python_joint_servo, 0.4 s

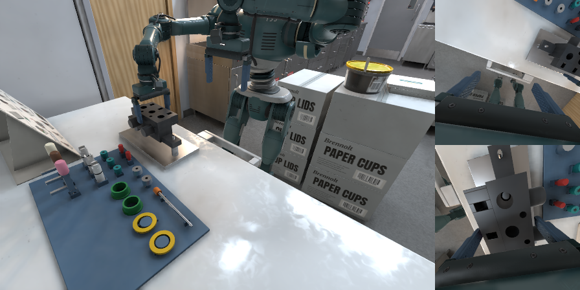R joints 91 24 -100 66 -85 82 -41, 578 -159 127, 0 0 -100, 99 -13 0, 110. L joints 108 25 -96 80 -74 94 -125, 515 110 286, 0 0 -100, 0 -100 0, 110. Torso joints 462. Base. Camera 1056 453 498, -68 -46 -56, -57 82 2
right.servo_j([1.584, 0.422, -1.746, 1.144, -1.491, 1.425, -0.724])
right.gripper.move(0.110)
left.servo_j([1.888, 0.437, -1.680, 1.393, -1.293, 1.648, -2.190])
left.gripper.move(0.110)
torso.move(0.462)
base.move(0.000, 0.000, 0.000)

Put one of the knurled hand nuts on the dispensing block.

right.servo_j([1.641, 0.429, -1.722, 1.154, -1.466, 1.488, -0.724])
right.gripper.move(0.070)
